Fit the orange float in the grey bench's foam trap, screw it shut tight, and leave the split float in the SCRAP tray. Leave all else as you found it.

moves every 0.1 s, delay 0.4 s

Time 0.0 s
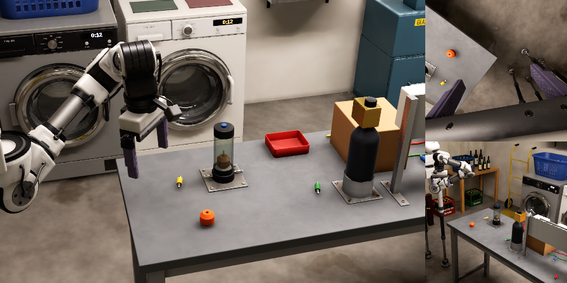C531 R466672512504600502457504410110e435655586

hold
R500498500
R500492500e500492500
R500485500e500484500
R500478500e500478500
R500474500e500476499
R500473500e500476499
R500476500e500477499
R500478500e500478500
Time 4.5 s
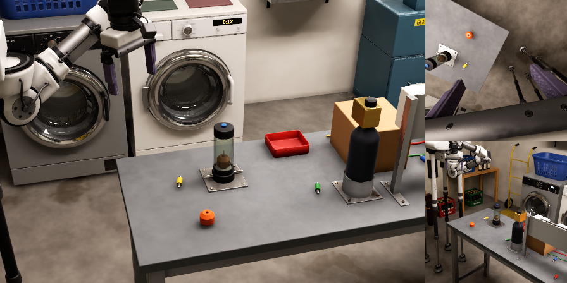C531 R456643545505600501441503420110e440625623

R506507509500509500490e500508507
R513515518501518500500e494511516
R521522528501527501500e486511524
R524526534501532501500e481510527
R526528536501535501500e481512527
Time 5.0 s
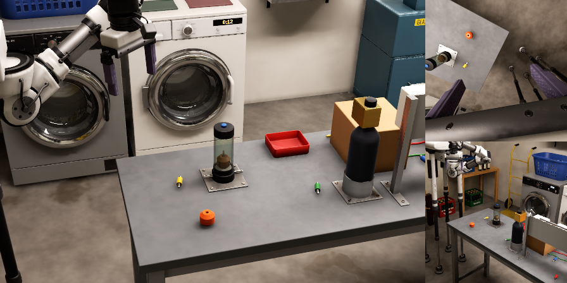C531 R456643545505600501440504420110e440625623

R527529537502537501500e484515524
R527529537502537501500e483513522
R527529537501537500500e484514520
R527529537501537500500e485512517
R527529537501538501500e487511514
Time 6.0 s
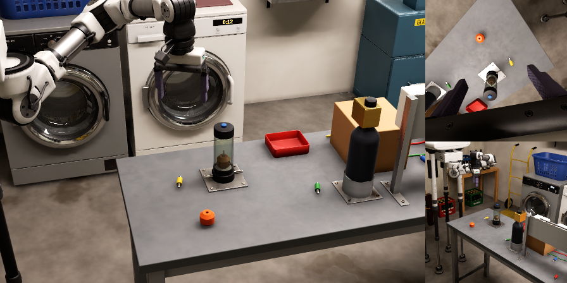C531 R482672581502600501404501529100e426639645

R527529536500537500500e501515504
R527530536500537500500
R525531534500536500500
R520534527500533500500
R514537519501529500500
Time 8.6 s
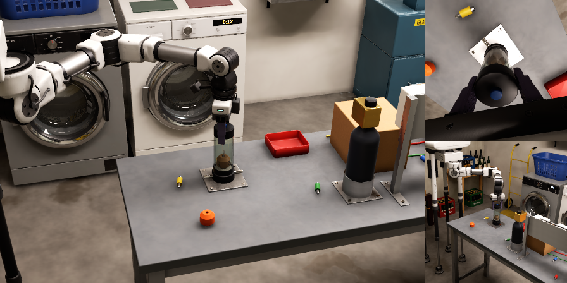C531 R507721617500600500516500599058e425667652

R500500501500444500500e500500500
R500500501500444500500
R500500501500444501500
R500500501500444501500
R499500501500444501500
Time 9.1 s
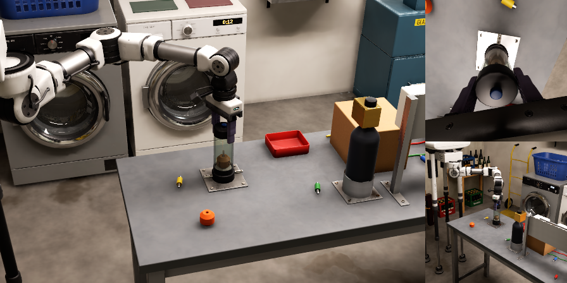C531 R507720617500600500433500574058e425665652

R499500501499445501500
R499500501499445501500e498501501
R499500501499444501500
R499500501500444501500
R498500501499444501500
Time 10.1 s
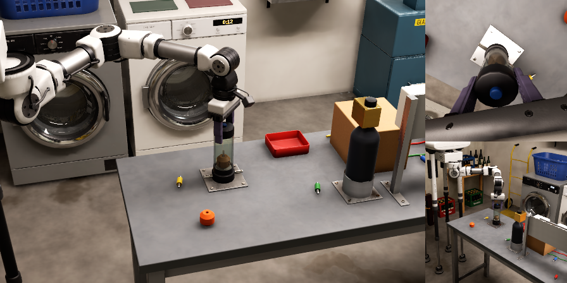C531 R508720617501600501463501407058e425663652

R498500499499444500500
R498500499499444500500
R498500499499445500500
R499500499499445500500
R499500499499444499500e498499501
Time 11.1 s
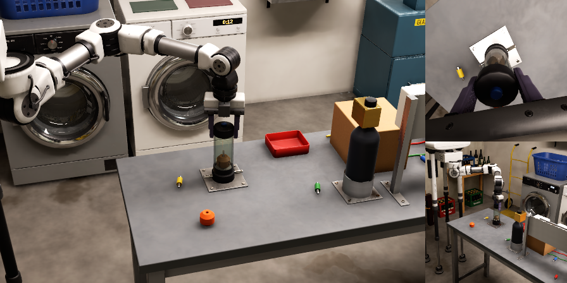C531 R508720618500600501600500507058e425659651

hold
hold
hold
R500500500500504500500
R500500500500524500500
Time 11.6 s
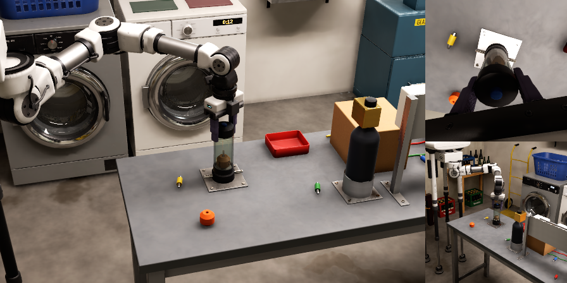C531 R507720618500600500571500570058e425657651

R500500500500544500500
R500500501500555500500
R500500501500557500500
R500500500500557500500e500508501
R500500500500557499500
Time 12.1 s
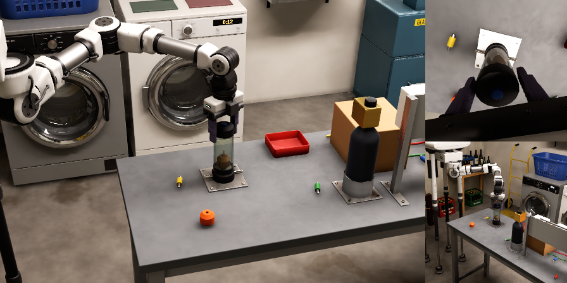C531 R507720617500600500580500560068e424657651

R500500500500557499500
R500500500500557500500
R500500499500557500500
R500500500500557500500
R500500500500557499500
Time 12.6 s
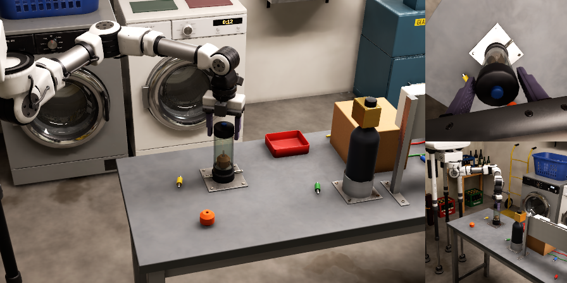C531 R507720617500600500593500463068e424661652

R500500500500557499500
R500500500500557500500
R500500500501557500500
R500500500500557500500
R500500500500557500500e501506500
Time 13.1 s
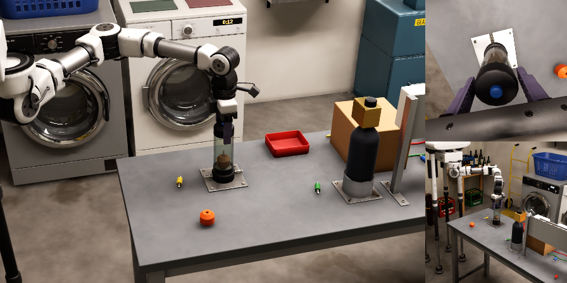C531 R507720617500600500515500401068e425662652

R500500500500557500500
R500501500500557499500
R500500500500557500500
R500500500500557500500
R500500500500557500500
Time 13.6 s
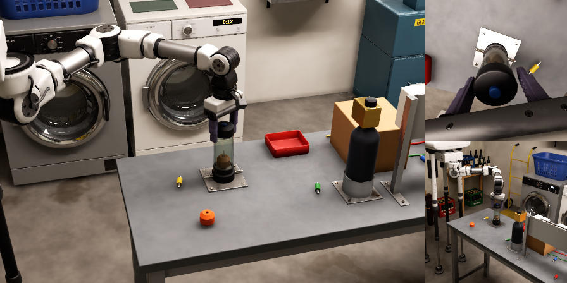C531 R507720617500600500417500445068e425664652

R500500500500554500500
R500499500500534500500
R500500500500513500500
hold
R500500500500500500460
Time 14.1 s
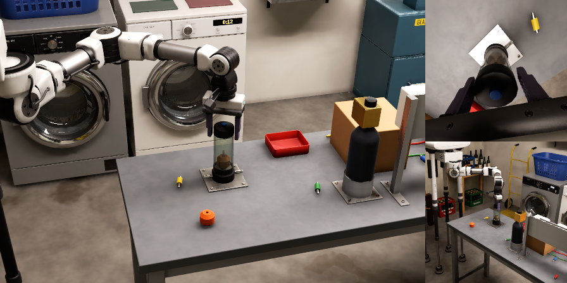C531 R507720617500600500406500534068e425665652

R500500500500500500460
R500500500500500500460
hold
R500500501500499500460
R500500501500500500490
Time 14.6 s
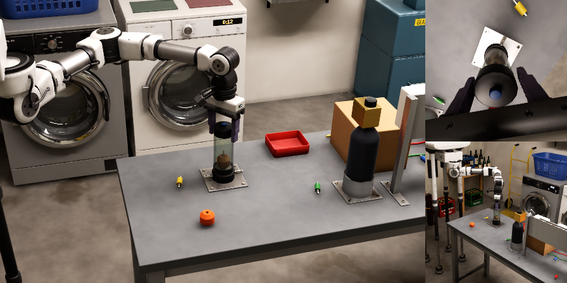C531 R507720617500600500421500561068e425665652

R500500500500496500490
R500500500500477500490
R500500501500456500500e500500500
R500500501500445500500
R499500501500443500500
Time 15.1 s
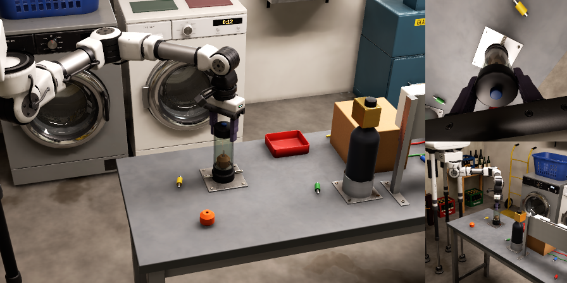C531 R508720617500600500421500561058e425665652

R499500501500443501500
R499500501500443501500
R499500501500443501500e500500500
R499500501500443501500
R499500500499442501500
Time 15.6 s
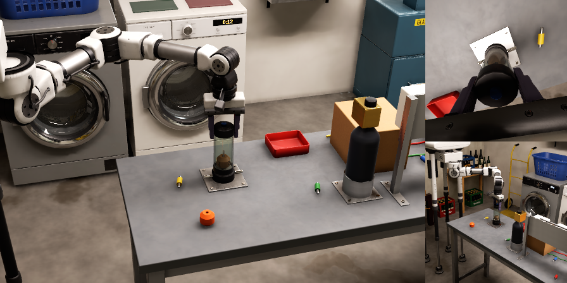C531 R508720617501600500402501482058e425664652

R499500500499442501500
R498500500499443501500
R498500500499443501500
R498500500499443500500
R498500500499443500500
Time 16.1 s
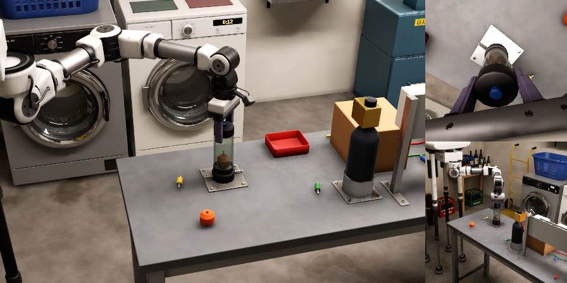C531 R508720617501600501466501406058e425663652

R498500500499443500500e500499500
R499500499498443500500
R499500499498443500500
R499500499499443500500
R499500499499443500500
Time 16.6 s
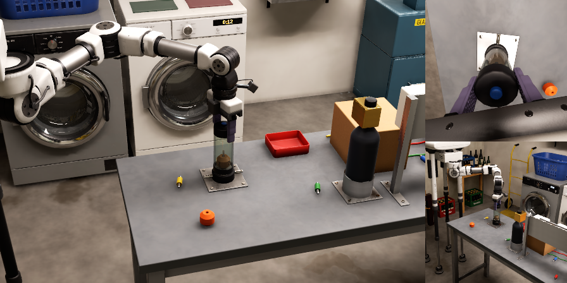C531 R508720618500600501563501423058e425661652

R499500499500443500500
R499500499500443500500e499496500
R499500499500446500500
R500500499500465500500
hold
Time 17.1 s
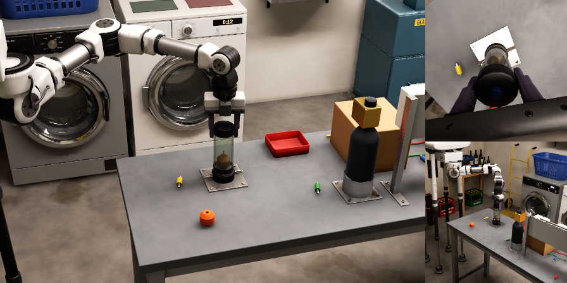C531 R508719618500600500599500515058e425659651

hold
hold
R500500500500500500510
hold
hold
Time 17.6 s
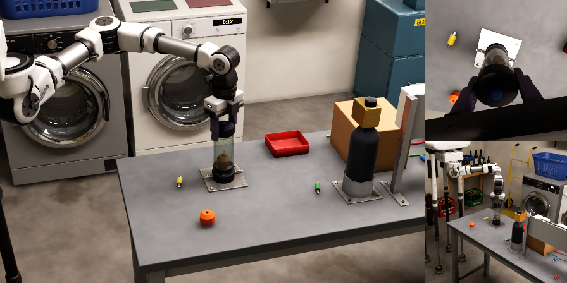C531 R508719618500600500572500570058e425657651

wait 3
R500500500500513500500
R500500500500535499500
R500500500500550499500
R500500500500556500500
R500500500500557500500e500508501
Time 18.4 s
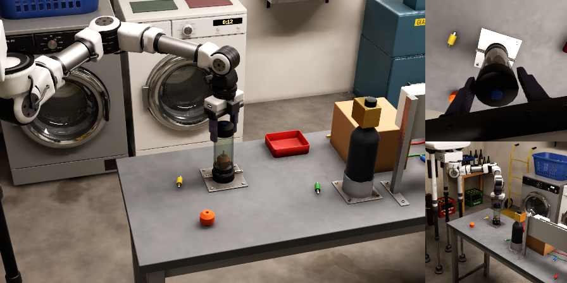C531 R508719617500600500573500569068e425657651

R500500500500557500500
R500500500500557500500
R500500500500557500500
R500500500500557499500
R500500500500557499500
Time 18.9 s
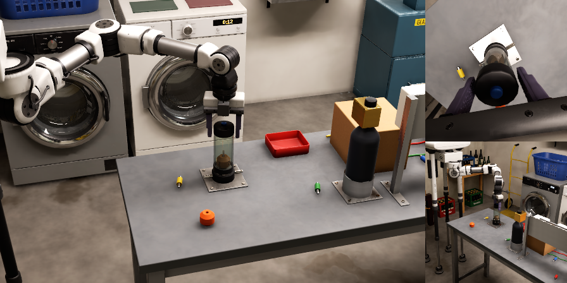C531 R508719617500600500599500483068e425659652

R500500500500557500500
R500500500500557500500
R500500500500557500500
R500500500500557499500
R500500500500557499500
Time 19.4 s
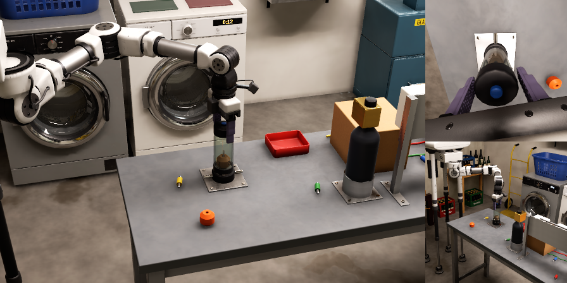C531 R507719617500600500536500407068e424661652

R500500500500557500500e501506500
R500500500500557500500
R500500500500557500500
R500500501501557500500
R500500500500558500500
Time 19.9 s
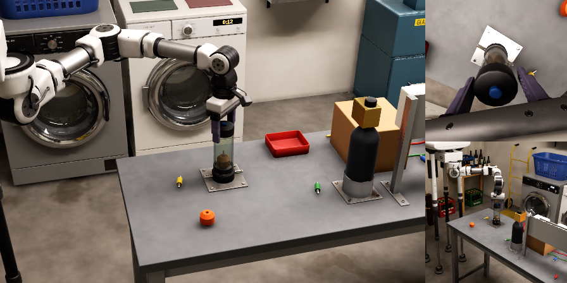C531 R507719617500600500438500422068e424663652

R500500500500558500500
R500500500500557499500
R500500500500544499500
R500500500500522500500
hold
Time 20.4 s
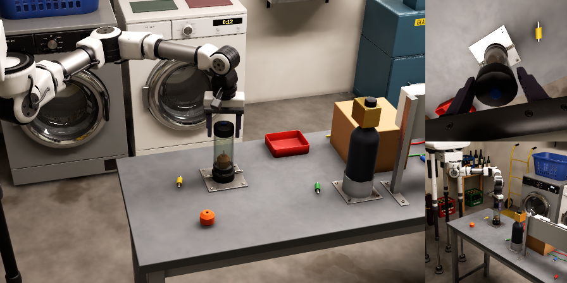C531 R507719617500600500401500515068e425664652

R500500500500501500500
R500500500500500500460
R500500500500500500460
R500500500500500500460
hold
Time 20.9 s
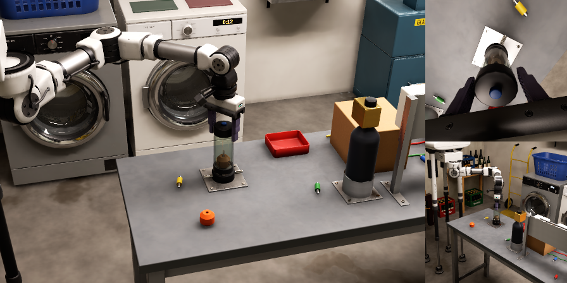C531 R508719617500600500421500561068e425665652

R500500500500500500460
R499500500500500500490
R499500500500487500490
R499500500500465501490
R499500500500449501500e500502500
R499500500500443501500
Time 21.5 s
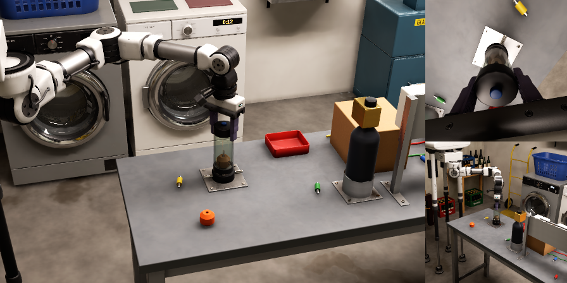C531 R508719617500600500421501561058e425665652

R499500500500443501500
R499500500499443501500
R499500500499443501500
R499500500499442501500
R499500500499442501500
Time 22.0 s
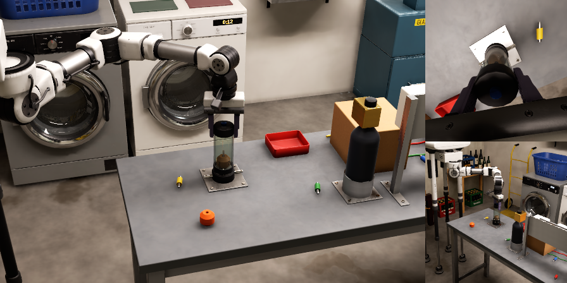C531 R508719617501600500400501492058e425665652

R499500500499443501500
R499500500499443501500
R499500500499443501500
R499500500499443500500e498500501
R499500500499442500500
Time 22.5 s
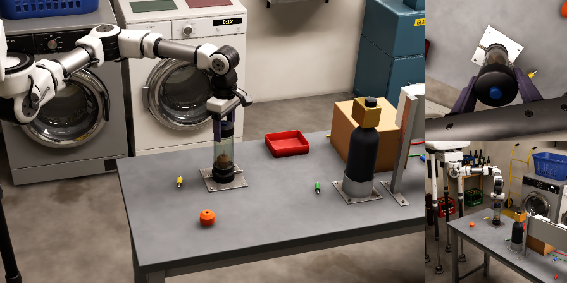C531 R508719617501600501456501410058e425663652

R499500500499442500500
R499500500499443500500
R499500500499443500500
R499500500499443500500
R499500500499443499500
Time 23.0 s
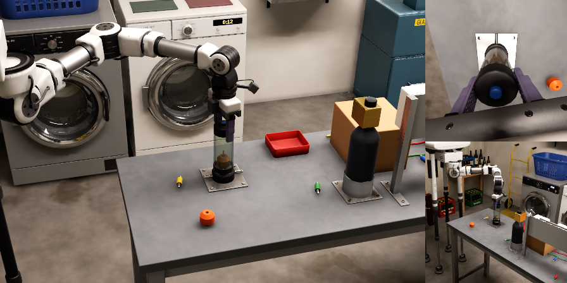C531 R508719617500600501555501417058e425661652

R499500500499442499500
R499500500499442499500e498498501
R499500500499443499500
R499500500500455499500
R499500500500477500500
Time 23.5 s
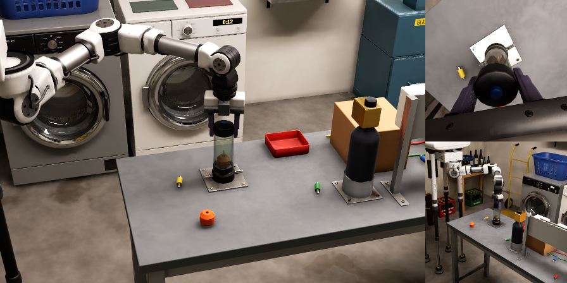C531 R508719617499600501600500505058e425658651

hold
hold
R499500500500500500511
hold
hold
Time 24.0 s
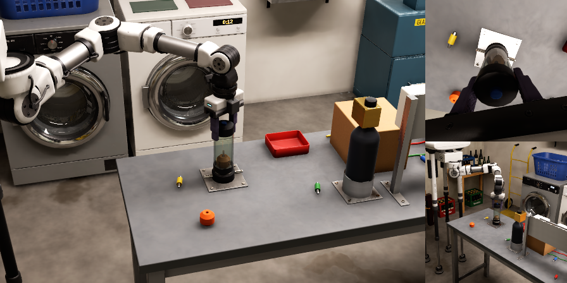C531 R508719617500600500572500570058e425657651

hold
R500500500500504500500
R501500500500524499500
R501500500500544499500
R500500500500555500500
R500500500500557500500
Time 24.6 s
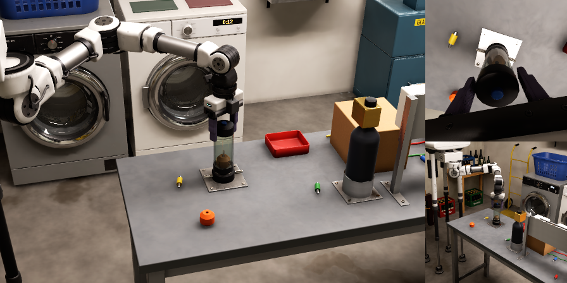C531 R507719617500600500571500570069e424657651

R500500500500557500500
R500500500500557500500e500508501
R500500500500557499500
R500500500500557499500
R500500500500557500500
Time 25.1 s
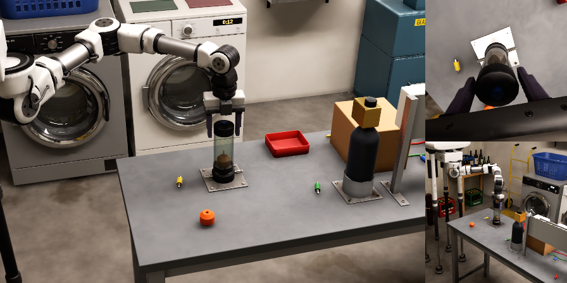C531 R507719617500600500600500504069e424658651

R500500500500557500500
R500500500500557499500
R500500500500557499500
R500500500500557500500
R500500500501557500500
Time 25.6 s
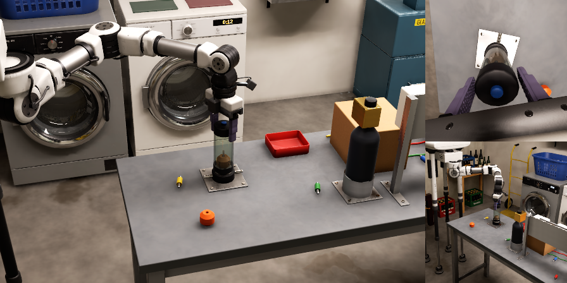C531 R507719617500600500554500416069e425661652

R500500500500557500500
R500500500500557500500e501508500
R500500500500557500500
R500501500500557500500
R500500500500557499500
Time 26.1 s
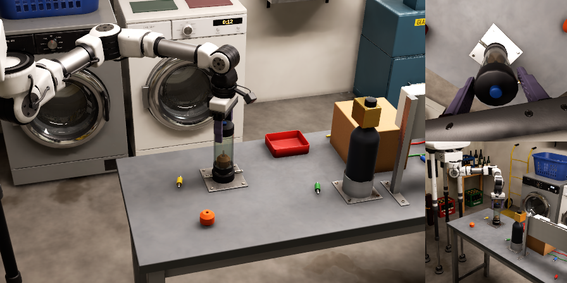C531 R507719617500600500455500411069e425662652

R500500500500557499500
R500500500500558500500
R500500500500554500500
R500500500500534500500
R500500500500513500500
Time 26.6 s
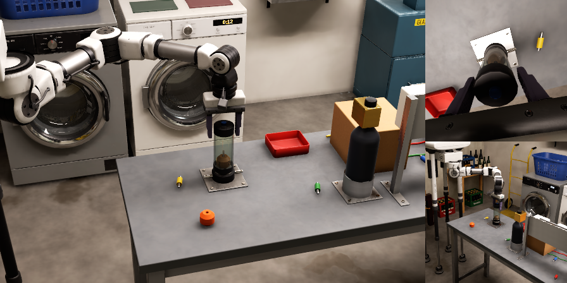C531 R507719617500600500400500493069e425665652

hold
R500500500500500500460
R500500500500499500460
R500500500500499500460
R500500500500500500460
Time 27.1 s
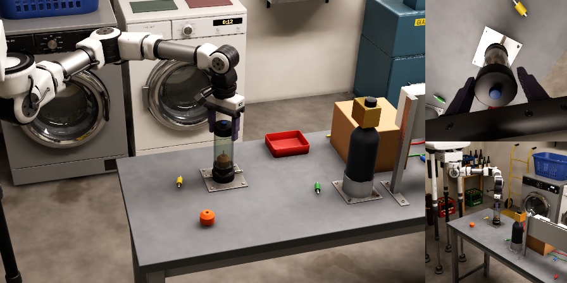C531 R507719617500600500421500561069e425665652

R499500500500496500490
R500500500500477500490
R500500500500456501490
R499500500500445501500
R499500501500443501500
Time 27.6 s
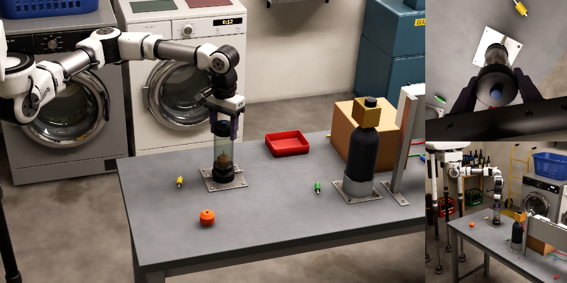C531 R508719617500600500421501561058e425665652

R499500501500443501500e500500500
R499500501500443501500
R499500500500443501500
R499500500499443501500
R499500500499443501500
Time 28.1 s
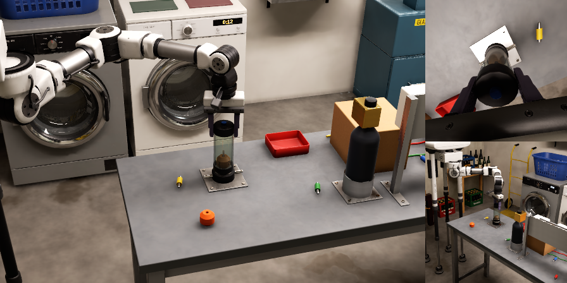C531 R508719617501600500400501492058e425664652

R499500500499442501500
R499500500499442501500
R499500500499443501500
R499500500499443501500e500501500
R499500500498443500500
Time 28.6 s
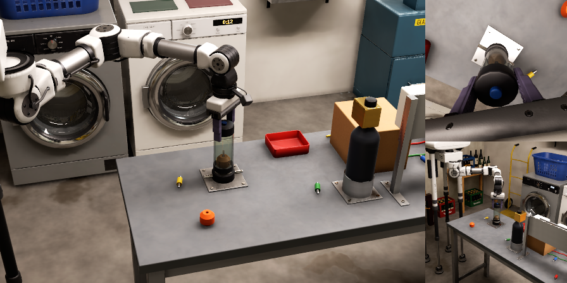C531 R508719617501600501456501410058e425663652

R499500500499443500500
R499500500499443500500
R499499499499443500500
R499499499499443500500
R499498500499443499500
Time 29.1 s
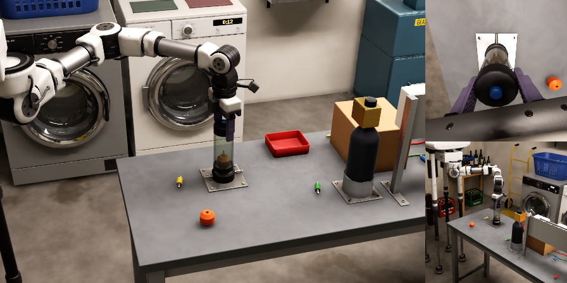C531 R508718617500600501555501416058e425661652

R499498500499442499500
R499497500500442500500
R499496500500447500500
R500496499500466500500
R501495500
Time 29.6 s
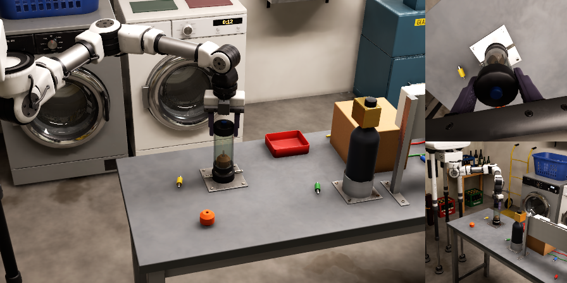C531 R508718618500600500600500505058e425658651

R500496500500498500500
R500498500
hold
hold
hold
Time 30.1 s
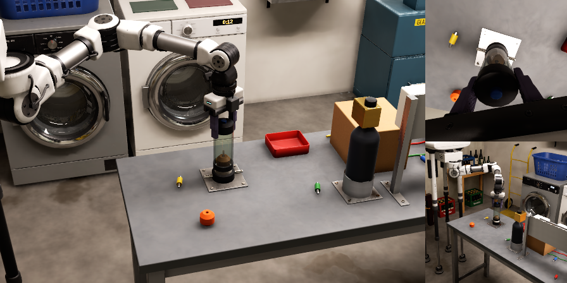C531 R507717617500600500572500570058e424655651

R500487500500503500500e499498500
R500474500500507500500
R500463500500511500500
R501460498500515500500
R507464491500526500500
R514474483500537500500
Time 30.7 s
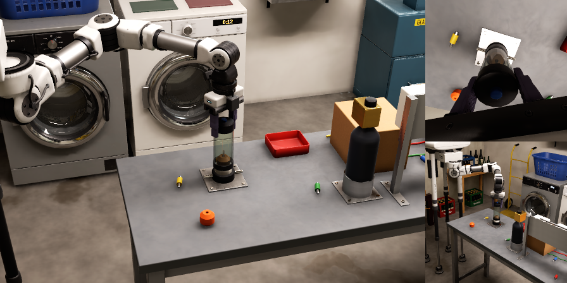C531 R508715617500600500573500569058e424655651

R519491475500545500500
R522505471500549499500
R522515470501551499500
R522519471501551499500
R523521470500551500500
